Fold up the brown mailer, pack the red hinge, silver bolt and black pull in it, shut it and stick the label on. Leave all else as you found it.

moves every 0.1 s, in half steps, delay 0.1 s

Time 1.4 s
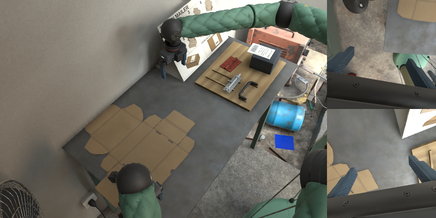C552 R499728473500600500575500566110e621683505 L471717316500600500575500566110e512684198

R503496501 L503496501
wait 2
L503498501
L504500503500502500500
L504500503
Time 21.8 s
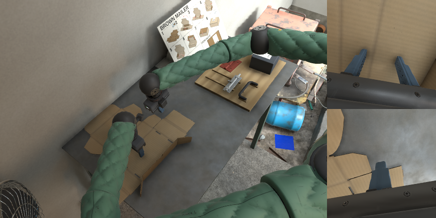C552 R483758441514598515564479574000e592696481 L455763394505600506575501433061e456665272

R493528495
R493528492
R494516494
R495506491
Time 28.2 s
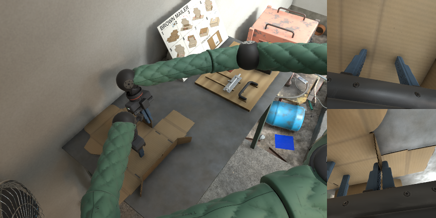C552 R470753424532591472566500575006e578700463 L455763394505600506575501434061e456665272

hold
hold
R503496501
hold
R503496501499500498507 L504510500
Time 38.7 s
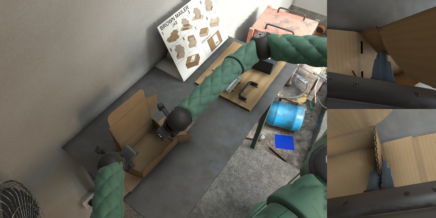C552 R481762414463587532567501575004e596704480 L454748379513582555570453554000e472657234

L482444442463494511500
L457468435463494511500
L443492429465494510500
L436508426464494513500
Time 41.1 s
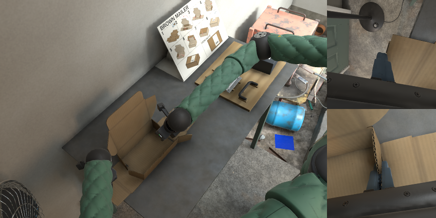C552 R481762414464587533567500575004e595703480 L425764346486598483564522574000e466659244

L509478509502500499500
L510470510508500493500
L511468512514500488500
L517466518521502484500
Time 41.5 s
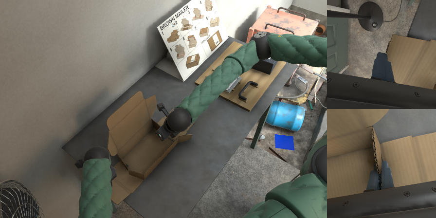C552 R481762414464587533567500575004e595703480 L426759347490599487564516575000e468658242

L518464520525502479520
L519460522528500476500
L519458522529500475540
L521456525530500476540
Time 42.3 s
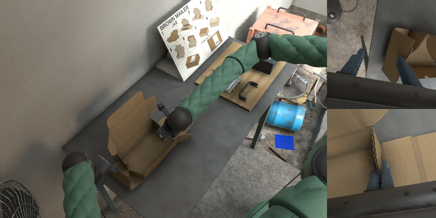C552 R481762414464587533567500575004e596704480 L434745356522595524562468572070e473656233

L517512518532500480500
L515526519533500482500
L512530518533500484500
L509520511520500491500
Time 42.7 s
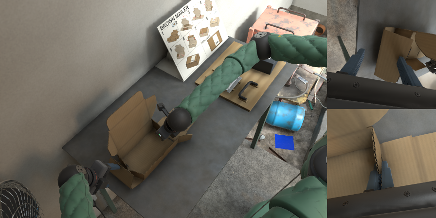C552 R481762414464587533566500575004e596703480 L437749361536580548554440559070e474657232

hold
hold
L503496501500500500500
hold
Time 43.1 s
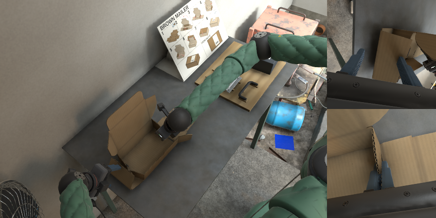C552 R481762414464587533566500575004e596703480 L437750361537578550554438557070e474657232

hold
L514506508512502498500
L524514519524502494492
L523514521528502494500
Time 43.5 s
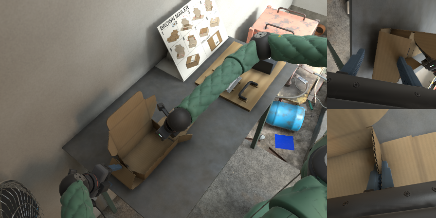C552 R481762414464587532566500575004e595703480 L439751362539574554553434553070e474658232

L521506521528502496500
L518494520520502503496
L517484518512500509492
L517478518506500515500
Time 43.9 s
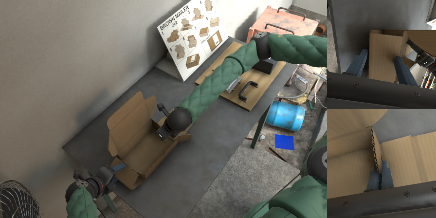C552 R481762414464587533566500575004e596703480 L442752367539564566554426540054e474659231

L517476518502498520500
L520478521495496523500
L524480523492492527503
L530484529491492530500
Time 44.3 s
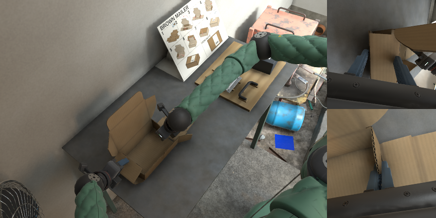C552 R481762414464587532566500575004e596703480 L446748371526571566564437543054e476657228

L534490534493492529505
L531496531495492528500
L524500523494490526500
L518508515489488526500
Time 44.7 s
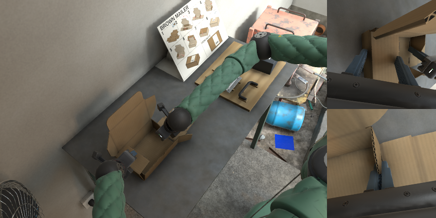C552 R481762414464587532566500575004e595704480 L452747377506577563573453550059e476657228

L512514509486486528500e482506526
L506520506486484528500e480504529
L500522504485482531494e479508532
L499526503485482531500e477518538
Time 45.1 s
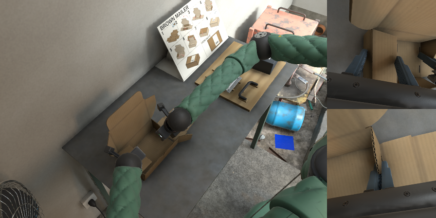C552 R481762414464587532566500575004e595704480 L453750378486581556574471561059e474657231

L498524501485480531492
L496516497488482525500
L499510498494488517492
L500508496494490515500
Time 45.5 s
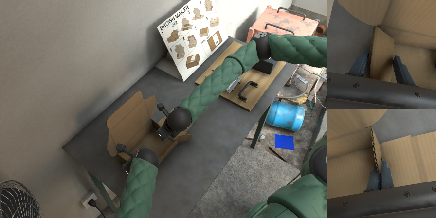C552 R481762414464587532566500575004e595704480 L451754378460580544568494573044e470661238

L503506496495490516497
L505502493504492520500
L511498492515496524500
L516492487522500527500
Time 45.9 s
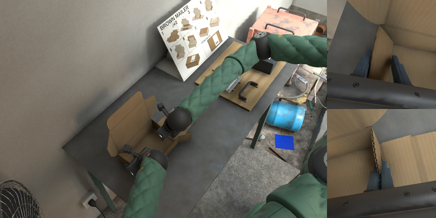C552 R481762414464587532566500575003e595704480 L451755377447573543564501576042e469662240

L519490485523500526500
L517494489520500523500
L511502494513502516497
L499504503507502508500
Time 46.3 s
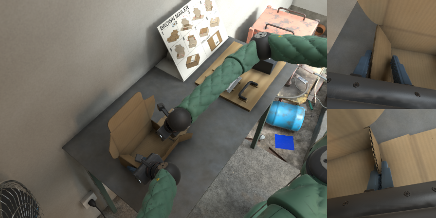C552 R481762414464588532566500575003e595704480 L454754375436555554564500577042e471665236

L492502507502500504492
L488504507
L490504503502504504492
L488502495
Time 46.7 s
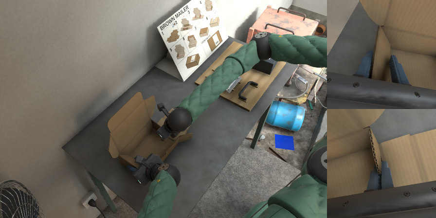C552 R481762414464588532566500575003e595704480 L453754375435554553563501577033e471665237

L486500492502504504492
L485500490
L485498490502502504492
hold
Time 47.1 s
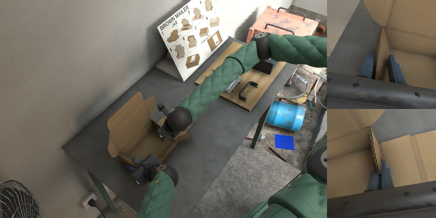C552 R481762414464588532566500575003e595704479 L451754374436554554564500577025e472664235

L492498493502502504492
hold
L494498494500500504500
L495498496500500504492
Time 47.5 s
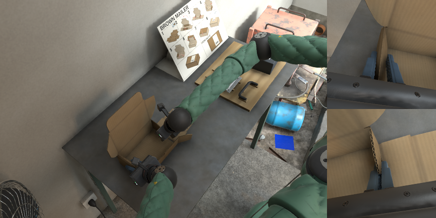C552 R481762414464588532566500575003e595704480 L451754374436554554565500576021e472664235

hold
hold
hold
L498498496499500503492
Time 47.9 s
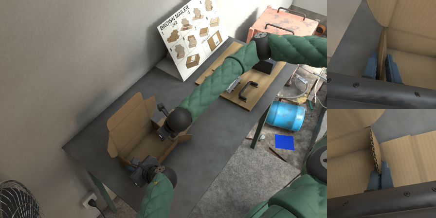C552 R481762414464588532566500575003e595704480 L450754374436554554564500576018e472664234

hold
hold
L499498498
L499498498502502504494
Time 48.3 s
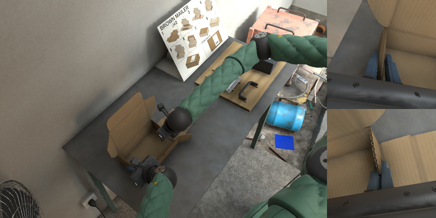C552 R481762414464588532566500575003e595704480 L450754374435554554564500577015e472664234

hold
L500498500501502502492
hold
hold
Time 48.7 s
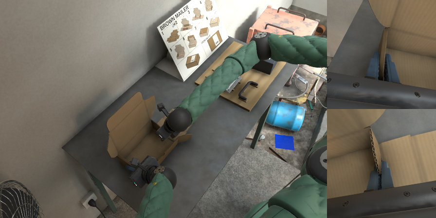C552 R481762414464588532566500575003e595704480 L450754373436554554564500577011e472664234

hold
hold
hold
hold
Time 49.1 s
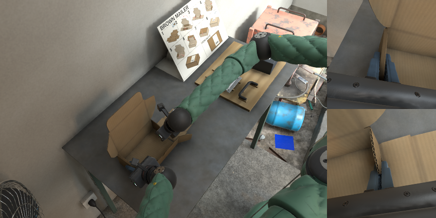C552 R481762414464587532566500575003e595704480 L450754373435554554564500577010e473664234

hold
hold
hold
hold
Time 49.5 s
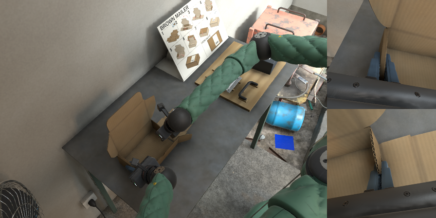C552 R481762414464587532566500575003e595704480 L450754373435554554564500577009e472664234

hold
L502498504501502502497
L502498504501502502497
L502498504501502502497
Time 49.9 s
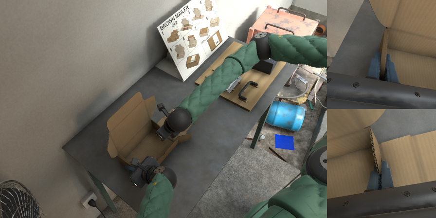C552 R481762414464587532566500575003e595704480 L450754373435554553564500577009e472664234

L504498503501504502497
L504498503501504502497
hold
L499498503492500490500
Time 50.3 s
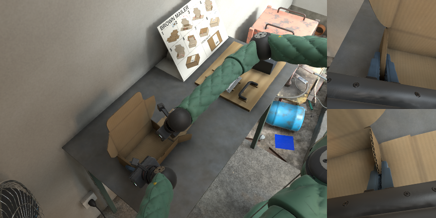C552 R481762414464588532566500575003e595704480 L450754373435554553564501577009e472664234

L498500501482498480500
L497504504477498471508
L499508503473496467500
L497516504474498473500e481496531
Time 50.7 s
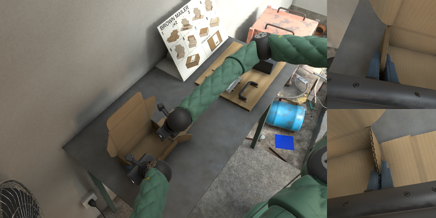C552 R481762414464588532567500575003e595704480 L449755373443568546563500578010e472663235

L496526505479498482500
L495532503483496494500
L496534502488496502508
L498534501
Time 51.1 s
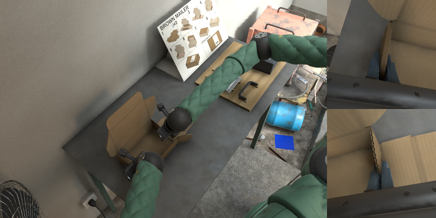C552 R481762414464588532567500575003e595704479 L449759373451579537564503577011e469662239

L497534499496496505508
L497536499
R503514501499498498517 L496536502
R505508502
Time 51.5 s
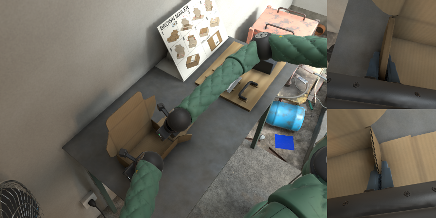C552 R481762414464588532566500575003e595704479 L449761373453581535564504577012e469663241

R509498504
R521484497e504492507
R533468482497500499497e503488510
R541448484487496501500e521490522
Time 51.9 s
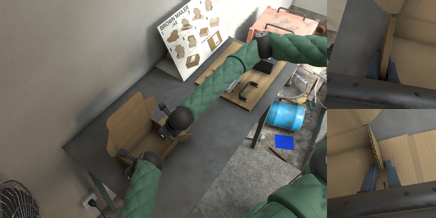C552 R484760413464588531566500575020e596703480 L449761373454582534564504577011e469663241

R541438500475494500500e546498538
R542434506466492500497e558500543
R547442499464492501500
R556460481466492500497
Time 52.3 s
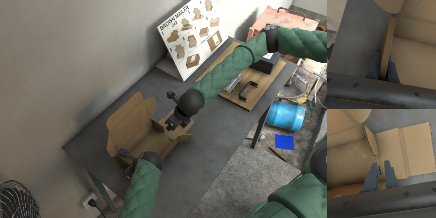C552 R494746412462592509562518577015e609703490 L449761373454582534564504577011e469663241

R564480463466492500500
R568492454466490500497e560542513
R567498452466490500500e560542510
R558512452466492500497e560552501
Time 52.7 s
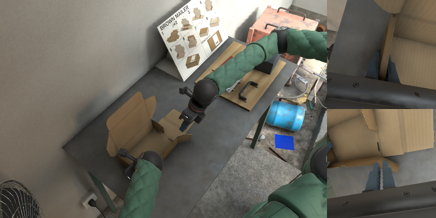C552 R508743403462591483556537574007e623711494 L449761373453582534564504577011e469663241

R545532457466492500500e558560493
R524554469466492500500e554564486
R502564483466492500500e546560479
R485550515478494501500e530534488
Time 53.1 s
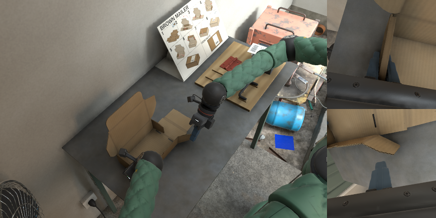C552 R514752396463585462553553566000e632720493 L449761373453582534564504577011e469663241

R474522548
R466504562498500501500
R459502559
R453504547
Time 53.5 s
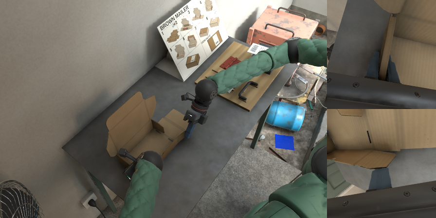C552 R508756405463582455551558564000e636723492 L449761373453582534564504577012e468663241

R447500532
R442496511
R442496493e441490480
R448496476
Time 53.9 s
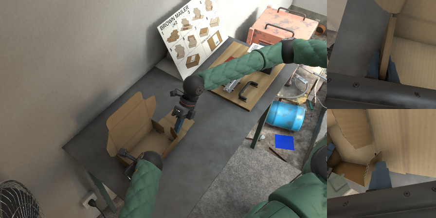C552 R496757411464582455551558564000e630722491 L449761373453582534564504577012e469663241

R457496464
R473498451
R485498440
R500498504500500500500 L503498501500500500500
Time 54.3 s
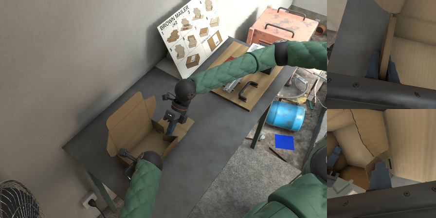C552 R489757406463582456551557564000e621721487 L449761373453582534563504577012e468663241

hold
hold
L503500501
hold
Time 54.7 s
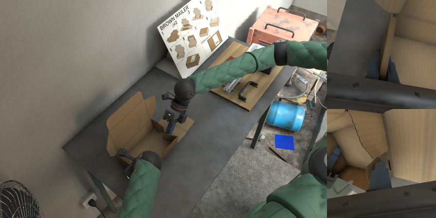C552 R488757406464582456552557564000e621721487 L449761373455582534564503577011e469663240

R507496501 L500502500501498506500
R514494504498502501500 L498510501504500511500
R512492500498504501500 L496516500506500515500
R499496485 L496522500503498514500
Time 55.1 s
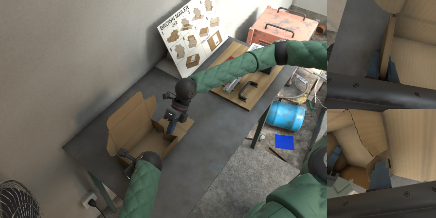C552 R490756407463582455552558563000e622721488 L449761373454581535564503577011e469663240

R487500468 L496528497502498512500
R484502454 L496526497502498512500
R490506448
R498510455 L498528501
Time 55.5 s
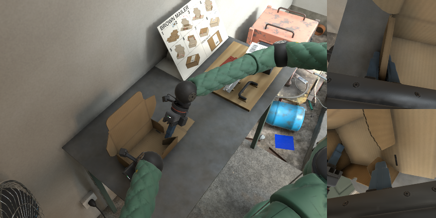C552 R488755400462582456552558563000e618722484 L449761373453581535565505576011e468663242

R500502509500500500500 L498502505500500500500 B500500500
hold
hold
R504496495
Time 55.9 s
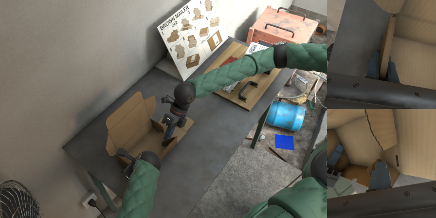C552 R487755402462582457552557563000e619722485 L448761374455582535565503576011e468663242

hold
R501498502500500500500
hold
L498502501500498504508
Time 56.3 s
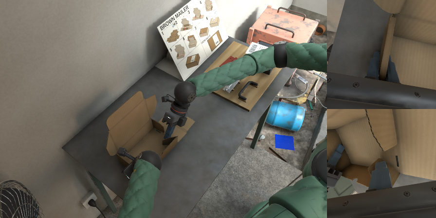C552 R487755403462582457553557563000e619722485 L449761374455582535565503576010e468663242

R503498501500500500500
hold
R501500497
R502498499500500500500
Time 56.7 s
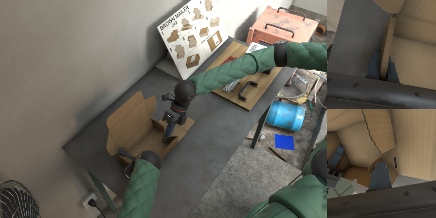C552 R487755404462582458553557563000e620722486 L449761374455582535565503576010e468663242

Re491486505
Re488472511
R503496501e497504495
R506494499e501520486
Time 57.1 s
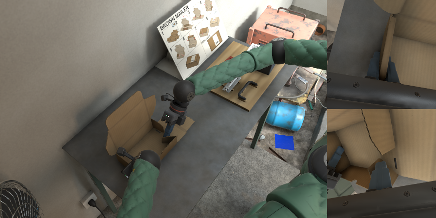C552 R487755405462582458553557563000e619720487 L448761374455582535565503576010e469663240

R507496496e496506493
R504498500 L506494499500500500500
hold
R501498502
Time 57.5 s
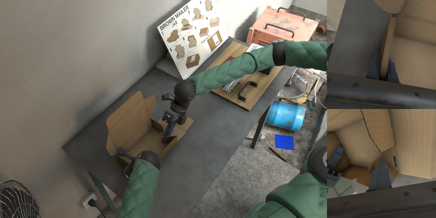C552 R487755404462582458553557563000e620721487 L449761374456582535565502576010e469663240

hold
L502498499499500503508
hold
hold
hold
